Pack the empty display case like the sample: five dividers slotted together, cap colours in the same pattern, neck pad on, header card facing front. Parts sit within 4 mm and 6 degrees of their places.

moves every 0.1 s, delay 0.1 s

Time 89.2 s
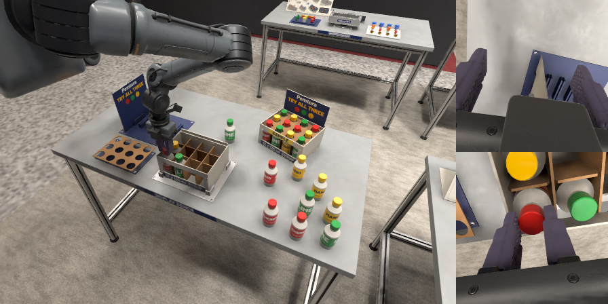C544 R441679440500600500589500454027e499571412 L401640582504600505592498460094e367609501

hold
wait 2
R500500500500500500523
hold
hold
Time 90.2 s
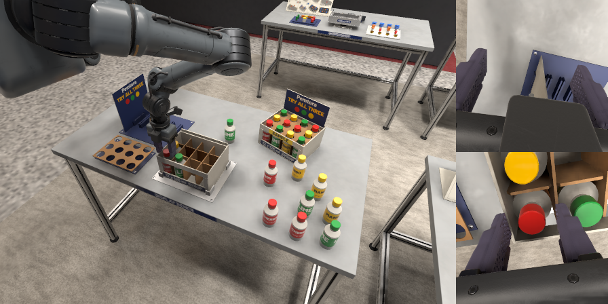C544 R441680440500600501589500454050e499572412 L401640582504600505592498460094e367609501

R505485504e504487502
R513479511e507480501
R525478521e510476498
R535482529
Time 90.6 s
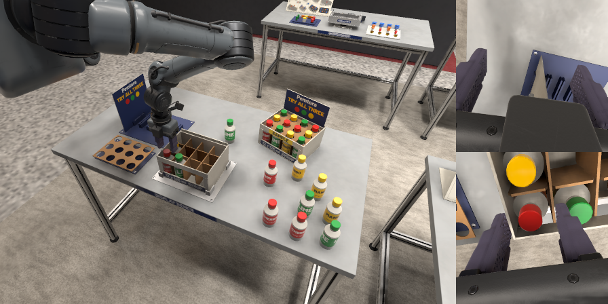C544 R445674443500600501589500454050e502564412 L401640582504600505592498460094e367609501

R539487534
R539493535
R540497535
R540499534
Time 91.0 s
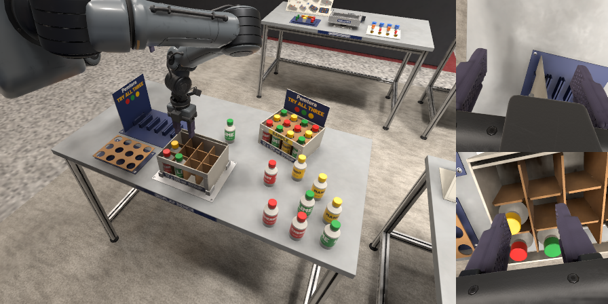C544 R463669457500600501589500454050e504558411 L401640582504600505592498460094e367609501

R540499534500500500500
R540500535e494494513
R540501535
R540503535
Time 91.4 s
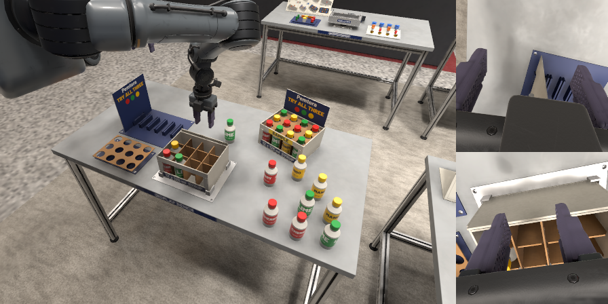C544 R482669471500600500589500454050e502556416 L401640582504600505592498460094e367609501

R540507534
R536511531
R531516526
R522519518
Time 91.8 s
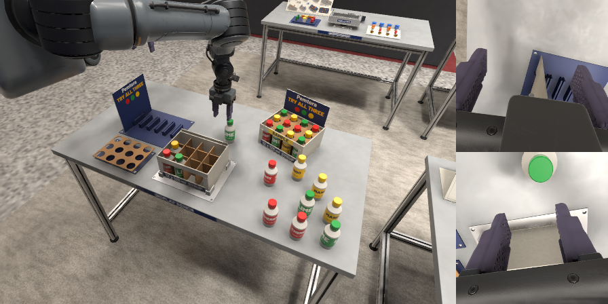C544 R499672485499600500589501454050e494561426 L401640582504600505592498460094e367609501

R512518510
R505513504
hold
hold
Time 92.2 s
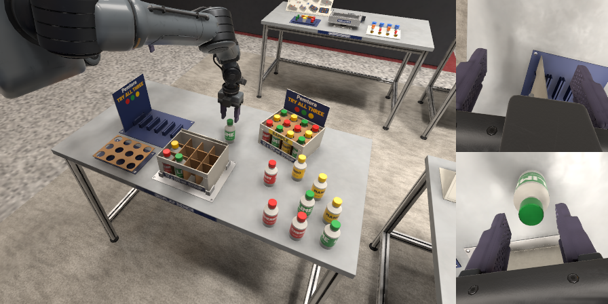C544 R504679489500600500589501454050e489566430 L401640582504600505592498460094e367609501

hold
R500507501500500500460
R499512501499500500460
R498509500499500500460
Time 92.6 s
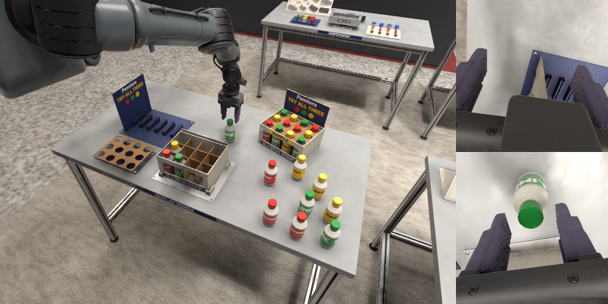C544 R504681489500600500589500454050e487568431 L401640582504600505592498460094e367609501

hold
hold
R501500500500500500460
hold
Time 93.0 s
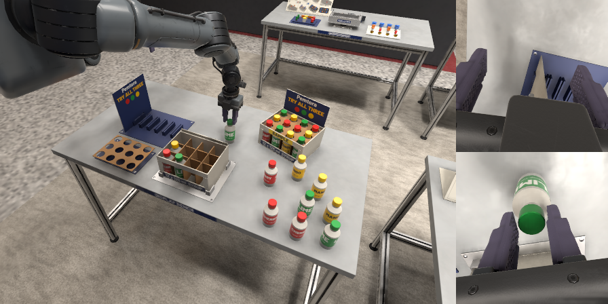C544 R504682489500600500589500454027e486569432 L401640582504600505592498460094e367609501

hold
R500499500
R500496500
R500486501
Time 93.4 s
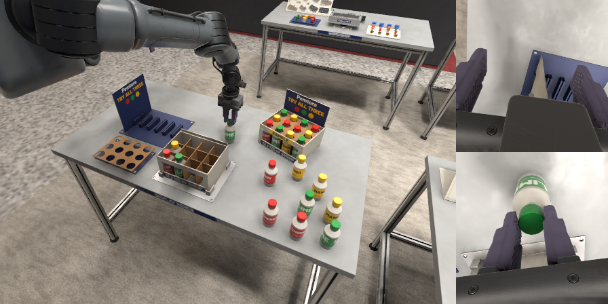C544 R504682489500600499589500454027e487568431 L401640582504600505592498460094e367609501

R499475500
R498461498
R493451496
R486450492e521461483
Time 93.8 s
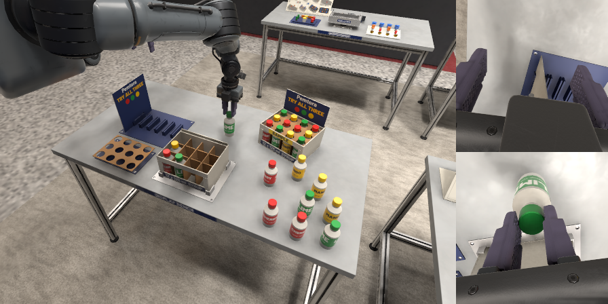C544 R502666488500600500589500454027e495557426 L401640582504600505592498460094e367609501

R477453487
R468462481
R461472478
R456484475
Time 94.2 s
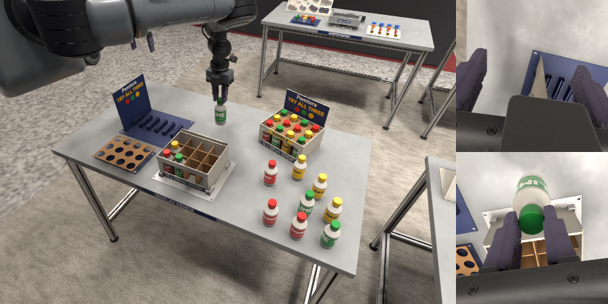C544 R488649481500600500589500454027e502545418 L401640582504600505592498460094e367608501

R453493474
R452499472
R452502473
R456504475e498506503
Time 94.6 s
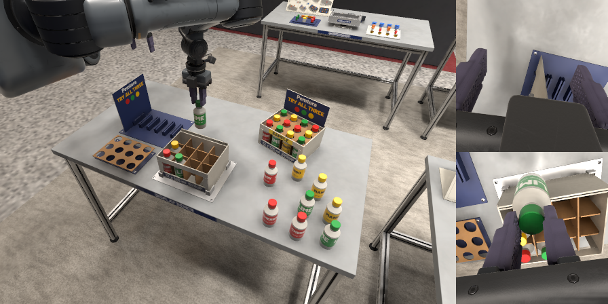C544 R467648470500600500589500454027e503546416 L401640582504600505592498460094e367608501

R461507478e495508507
R472510484e495508507
R484510491
R494506496
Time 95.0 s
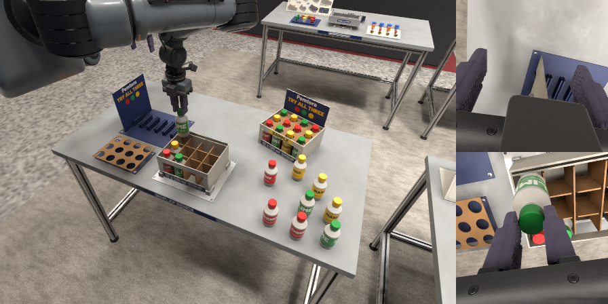C544 R454652464500600500589500454027e501549419 L401640582504600505592498460094e367609501

R498502499
hold
hold
R500501500
R500502500500500499500
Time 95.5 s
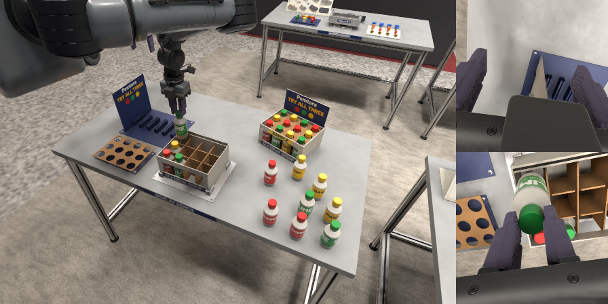C544 R454652464500600500589500454027e501550419 L401640582504600505592498460094e367609501

R500505500
R500508500
R500509500
R500511501
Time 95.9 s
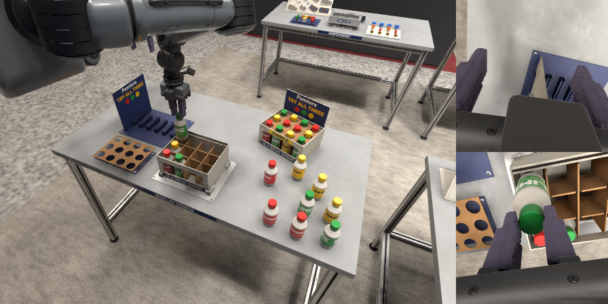C544 R454655463501600499589499454027e500552420 L401640582504600505592498460094e367609501

R500520500
R500529500
R500536500
R500539500
